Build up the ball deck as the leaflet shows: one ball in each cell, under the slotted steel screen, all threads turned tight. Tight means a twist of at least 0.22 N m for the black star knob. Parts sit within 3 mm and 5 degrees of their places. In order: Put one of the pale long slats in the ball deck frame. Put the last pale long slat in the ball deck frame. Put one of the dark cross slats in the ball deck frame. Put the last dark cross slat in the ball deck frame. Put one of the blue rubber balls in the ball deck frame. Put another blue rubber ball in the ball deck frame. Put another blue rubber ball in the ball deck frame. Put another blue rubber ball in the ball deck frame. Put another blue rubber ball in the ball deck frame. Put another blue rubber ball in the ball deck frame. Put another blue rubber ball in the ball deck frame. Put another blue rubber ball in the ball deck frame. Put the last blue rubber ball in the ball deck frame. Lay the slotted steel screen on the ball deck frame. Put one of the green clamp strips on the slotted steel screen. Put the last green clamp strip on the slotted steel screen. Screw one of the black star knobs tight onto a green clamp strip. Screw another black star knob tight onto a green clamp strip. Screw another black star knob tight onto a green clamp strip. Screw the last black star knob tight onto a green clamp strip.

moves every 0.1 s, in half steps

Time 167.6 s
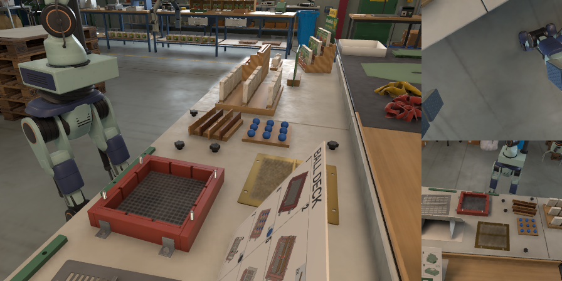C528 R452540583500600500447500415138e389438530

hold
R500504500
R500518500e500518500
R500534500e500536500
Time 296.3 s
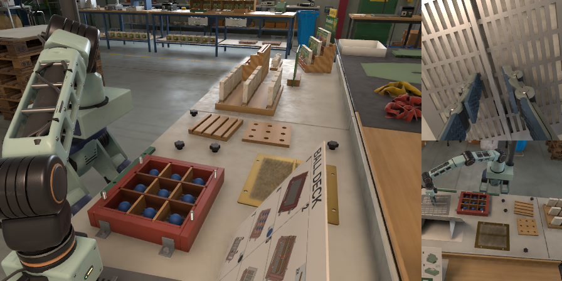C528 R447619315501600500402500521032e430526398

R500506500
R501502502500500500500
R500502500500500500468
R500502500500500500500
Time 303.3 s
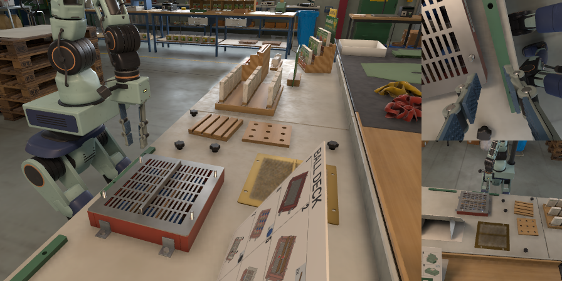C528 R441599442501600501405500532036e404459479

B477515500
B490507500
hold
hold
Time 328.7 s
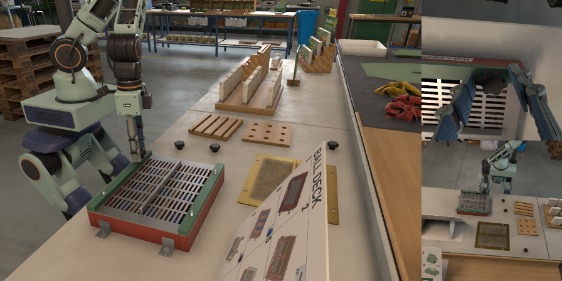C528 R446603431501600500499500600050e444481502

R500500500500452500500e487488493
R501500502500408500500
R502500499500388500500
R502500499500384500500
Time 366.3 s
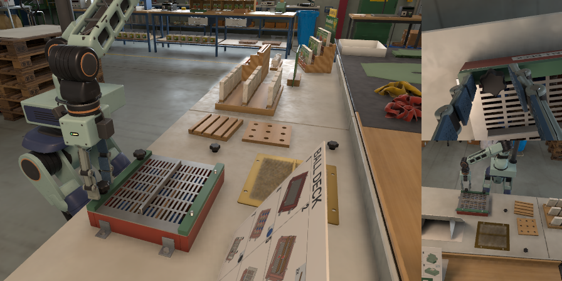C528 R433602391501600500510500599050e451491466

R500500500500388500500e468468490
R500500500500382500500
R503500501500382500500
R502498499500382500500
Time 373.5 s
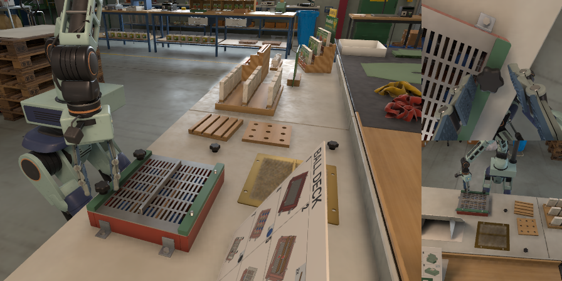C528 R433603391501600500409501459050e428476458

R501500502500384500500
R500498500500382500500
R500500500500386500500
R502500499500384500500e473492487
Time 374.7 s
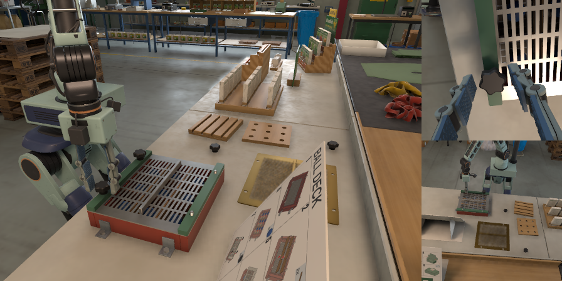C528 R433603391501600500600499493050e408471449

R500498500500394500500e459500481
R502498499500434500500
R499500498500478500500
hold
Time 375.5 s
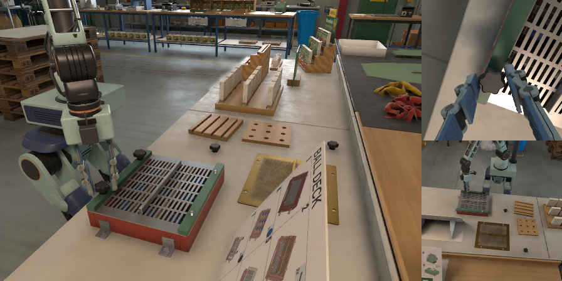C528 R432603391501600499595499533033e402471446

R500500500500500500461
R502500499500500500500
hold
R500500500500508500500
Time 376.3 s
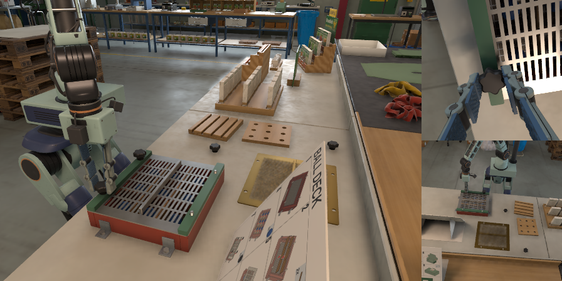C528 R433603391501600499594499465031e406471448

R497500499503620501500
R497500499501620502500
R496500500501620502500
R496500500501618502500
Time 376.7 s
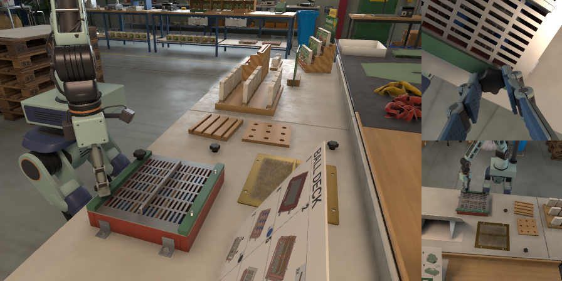C528 R433603391501600499531499405031e412471451

R496500502501620502500
R495500503501620502500
R495500503503620501500
R495500503503618501500
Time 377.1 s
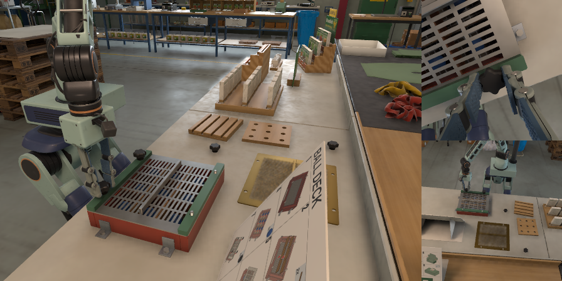C528 R433603391501600499444500417031e418472454

R495500503503620501500
R495500503503618501500
R495500503500620500500e540514518
R496500505500620500500
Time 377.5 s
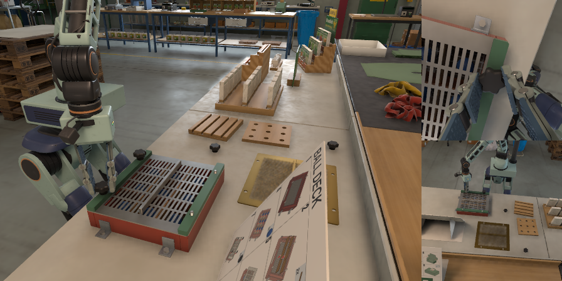C528 R433603391501600499400501492031e426475457

R496502505501618502500
R496502505500618500500
R496502505500618500500
R496502505502618499500
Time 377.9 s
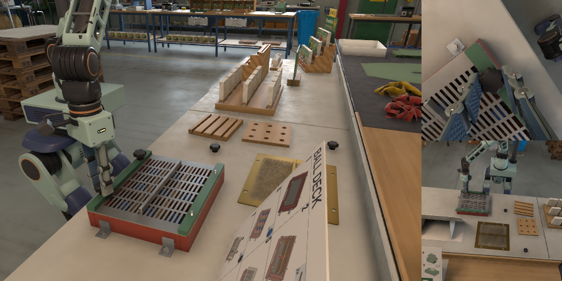C528 R433603391501600499432501573031e434479461

R496502505500620500500
R495502503501614502500e545530518
R495500503501596502500
R496500502501570502519
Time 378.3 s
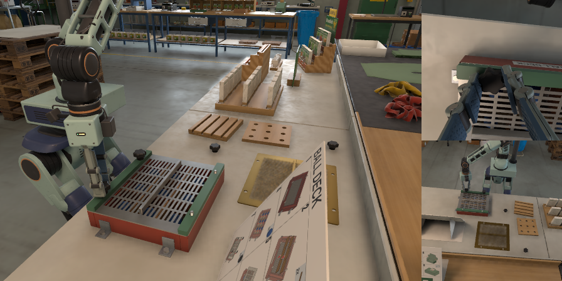C528 R433603391501600499503501600032e442484464

R496500502501538502500
hold
R500502500500502500500
R500502500500492500500
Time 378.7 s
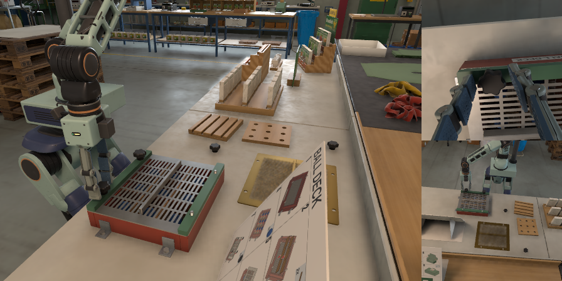C528 R433603391501600499514501599050e444485465

R500502500500450500500
R500500500500406500500
R498498501500386500500e463476485
R501498502500386500500
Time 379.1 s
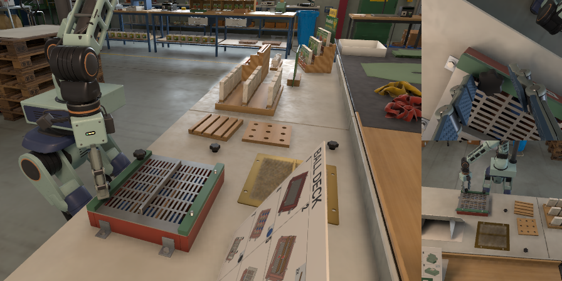C528 R432603391501600499448501586050e438481462

R503500501500384500500
R500500500501382502500
R499500498501382502500
R502500499500382500500
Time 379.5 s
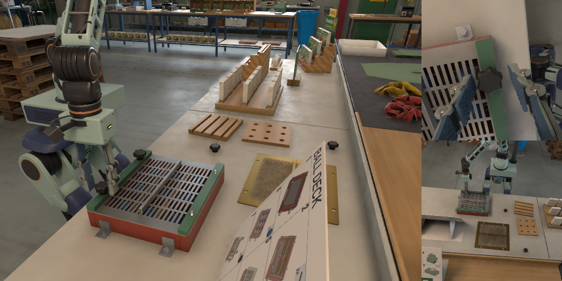C528 R433603391500600499401500513050e430477459

R500500500502386499500
R500500500502386499500
R500498500500384500500
R501498502500384500500e472490489
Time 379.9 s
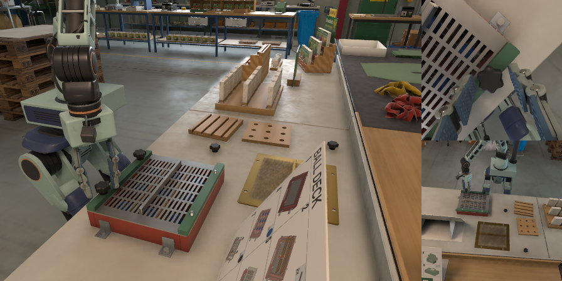C528 R432603391500600500427500432050e422474455

R501500502500386500500
R502502499500386500500
R500500500500386500500
R500498500499386498500
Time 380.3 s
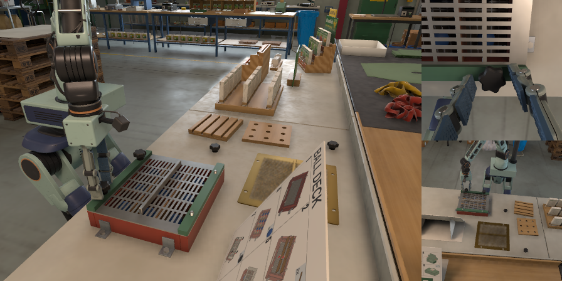C528 R433603391500600499505499400050e415472452

R500500500500384500500
R500500500500384500500
R502500499500384500500e477498489
R500500500500384500500
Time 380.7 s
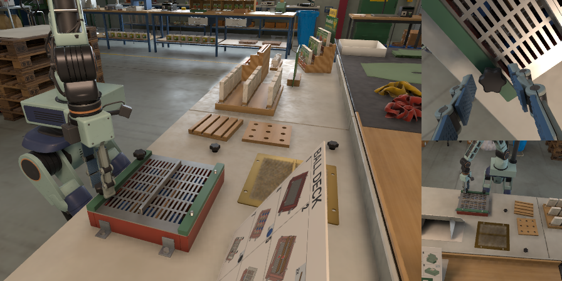C528 R433603391500600499579499439050e409471449

R500500500500386500500
R500498500500382500500
R500500500500384500500
R501500502499394498500e452502477
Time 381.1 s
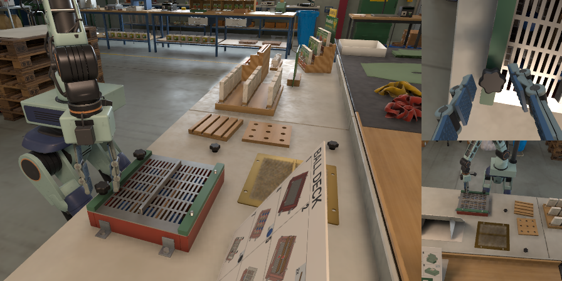C528 R433603391500600500597500523050e403471446

R500500500499432498500
R499498498
hold
hold
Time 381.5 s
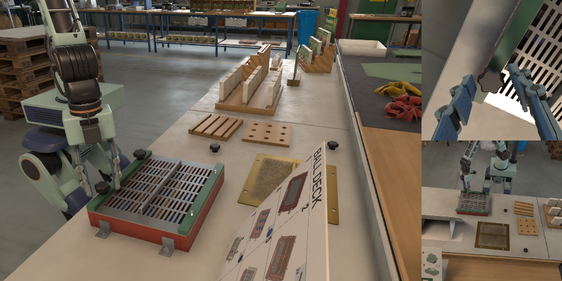C528 R433603391501600499591500541050e398471444

R498500501500500500460
R500500500500500500460
R500500500500500500460
R500500500500500500460
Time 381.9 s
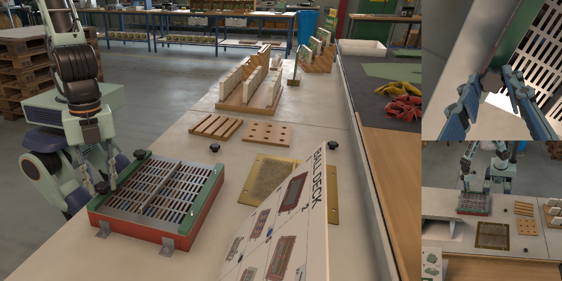C528 R432603391501600499591500542032e398471444

R500500500502500499467
hold
R500500500500508500500e496502497
R500500500500548500500e496502497
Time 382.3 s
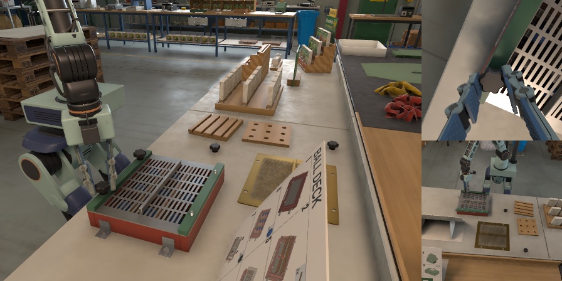C528 R432603391501600500594499535032e398472444

R500502500500588500500
R500502500500606500500
R500502500500610500500
R500502500502610499500
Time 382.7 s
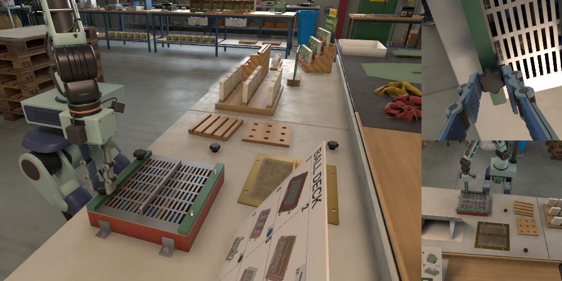C528 R433603391501600499591499458032e401471446

R498502501503612501500
R498502501501612502500
R498502501501608502500
R498502501503608501500
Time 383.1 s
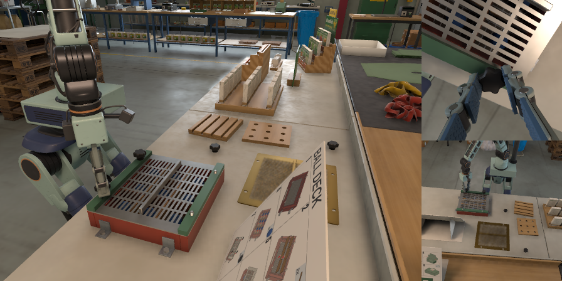C528 R433603391501600499530499405032e407471448

R496502502503612501500
R496502502503612501500
R496502502503612501500
R496502502503610501500
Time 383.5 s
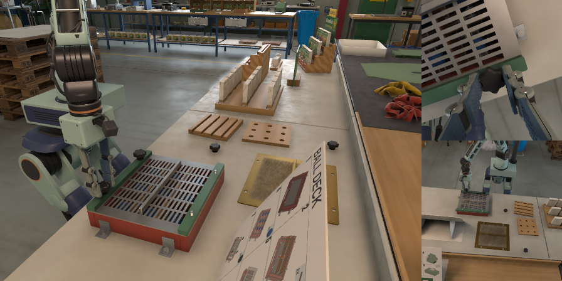C528 R433603391501600499448500414031e413472451

R496502502500612500500
R496502502500610500500
R496502502502610499500
R496502502502612499500
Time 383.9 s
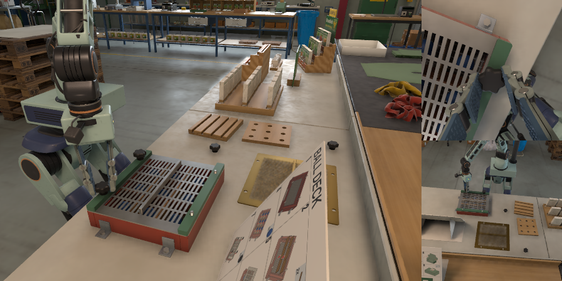C528 R433603391501600499402501481031e419473454

R496502502502610499500
R496502502502610499500
R496502502501612502500
R496502502501612502500
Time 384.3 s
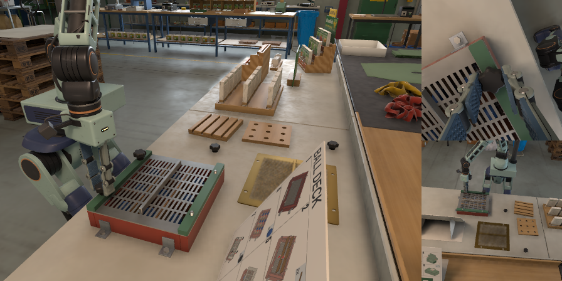C528 R433603391501600499420501560031e425475457

R496502502501612502500
R496502502501612502500
R496502502501606502500
R496502502501592502500
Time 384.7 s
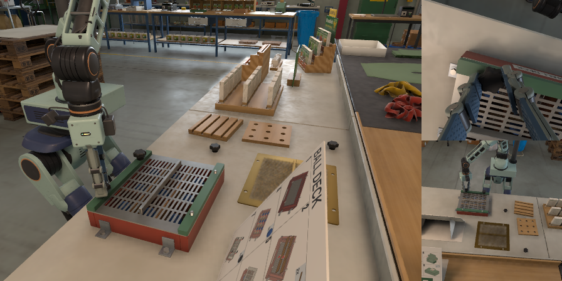C528 R433603391501600499488501599031e433478460

R496502502501566502519
R496502502500536500500
R496502502502512499500
hold
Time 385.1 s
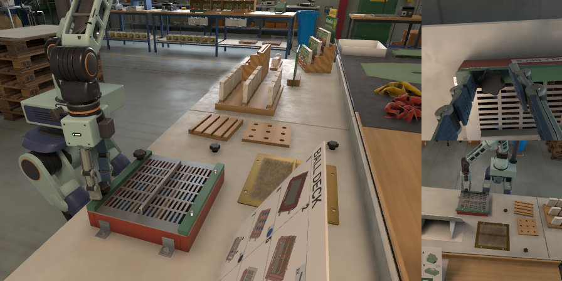C528 R432603391501600500511500599050e436479461

R499500498501492502500
R500500500500452500500
R503502501500408500500
R500500500500386500500
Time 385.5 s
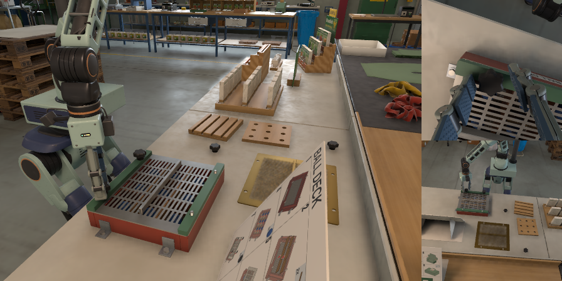C528 R433603391501600500466500594050e432478459

R502500499500382500500
R500500500500382500500
R500500500500384500500e469488489
R500498500500384500500
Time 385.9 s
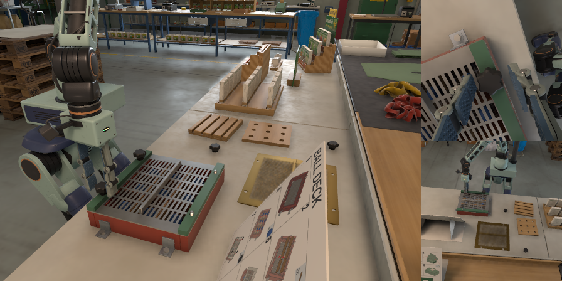C528 R432603391500600500406500533050e425475456

R501500502500384500500
R500500500500382500500
R500500500502386499500
R502500499502384499500
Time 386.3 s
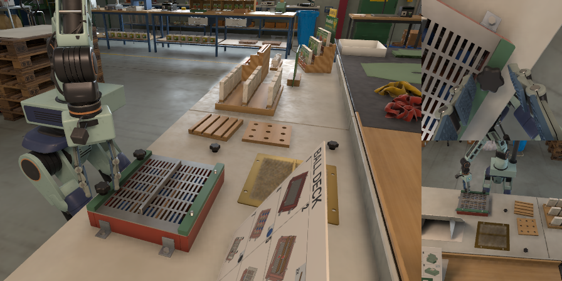C528 R432603391500600500414500448050e417473453

R502500499500384500500
R500498500499384498500
R500500500499384498500
R500500500500384500500
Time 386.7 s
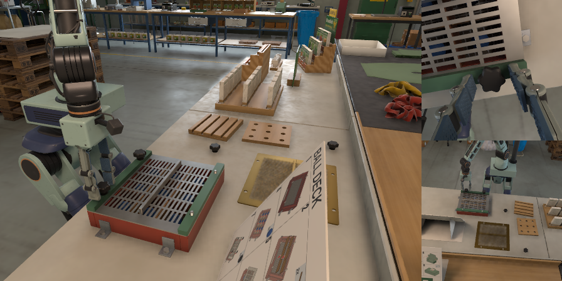C528 R432603391501600500485500401050e411472450

R501500502500384500500
R500500500500382500500
R500500500500384500500
R502500499500386500500
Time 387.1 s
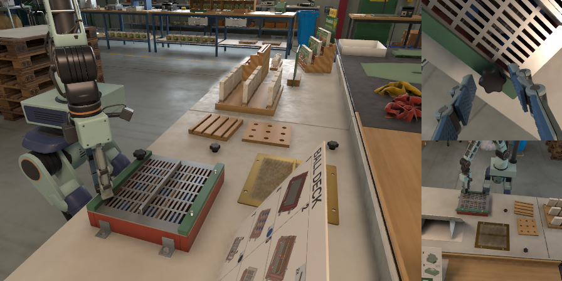C528 R433603391500600500567500426050e405472447

R500500500499386498500e478500491
R500500500499382498500
R501498502500384500500
R500500500500384500500
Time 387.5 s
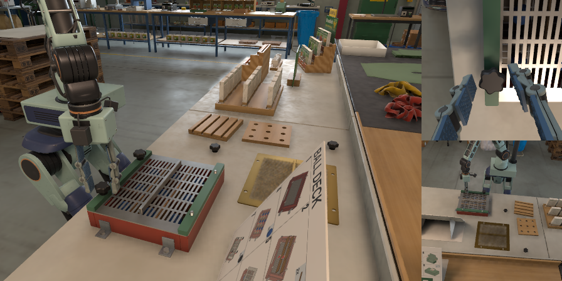C528 R433603391500600500600500505050e399472444

R500500500499392498500e461504482
R500500500499434498500
hold
R503500501500498500500
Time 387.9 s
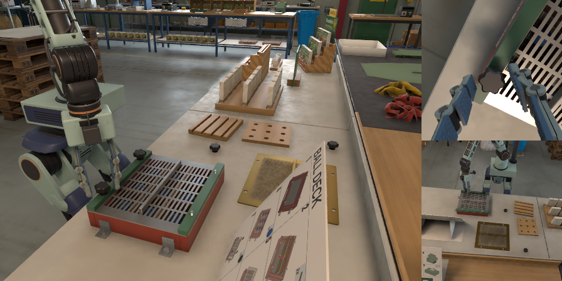C528 R432603391501600500590499544050e394472442

hold
R499500498500500500460
R499500498500500500460
R500500500500500500460
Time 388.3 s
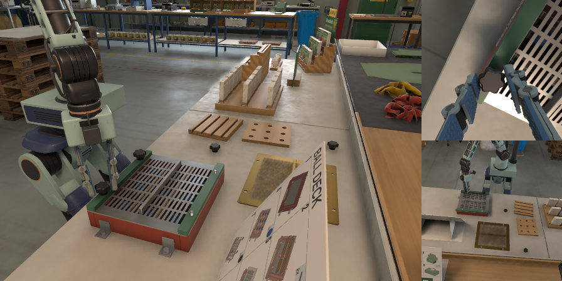C528 R432603391501600500590499544033e394472442

R501500502500500500462
hold
hold
R500500500500508500500
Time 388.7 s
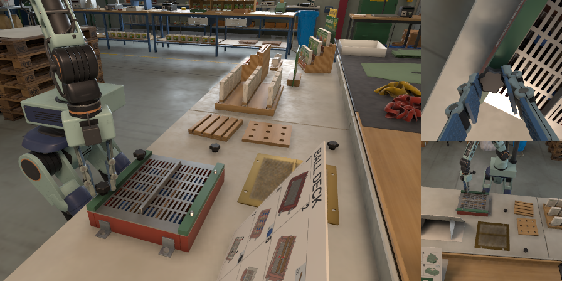C528 R432603391501600500590500543031e394472442

R500500500500548500500
R500500500500590500500
R498500501500608500500
R498500501500614500500
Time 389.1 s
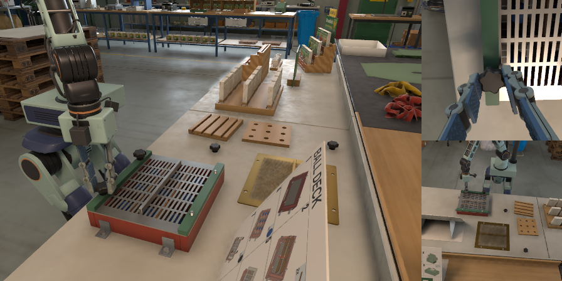C528 R433603391501600500598499480031e398472444

R498502501502614499500
R498502501502614499500
R498502501501614502500
R498502501501612502500
